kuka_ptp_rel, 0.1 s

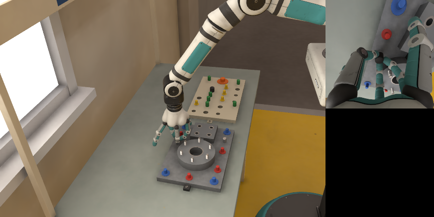R joints -11 63 81 -4 37 -124, 653 103 58, -1 -4 -100, -74 67 -2, 17, tips 0 -16 146, 93 -30 143, 9 12 146, -10 13 146, -94 -31 143. Torso joints 874. Base. Camera 439 1168 942, 20 -80 -56, -98 -19 -8

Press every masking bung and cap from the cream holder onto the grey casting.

PTP_REL {A1 0.02, A2 -0.78, A3 0.52, A4 0.02, A5 0.24, A6 -0.04}
GRIP(1.5)
